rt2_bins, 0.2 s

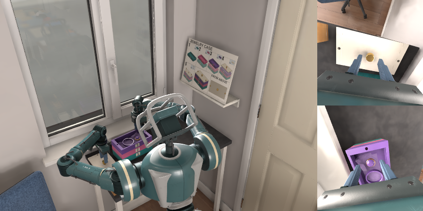R 552 -52 147, 0 3 -100, -98 -21 0, 56. L 496 208 59, 0 1 -100, 99 16 0, 46. Base. Camera -859 457 1240, 78 -36 -52, -43 -90 -2

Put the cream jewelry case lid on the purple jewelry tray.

0 130 114 132 134 130 126 104 128 128 123 128 128 128 155 128 128 128
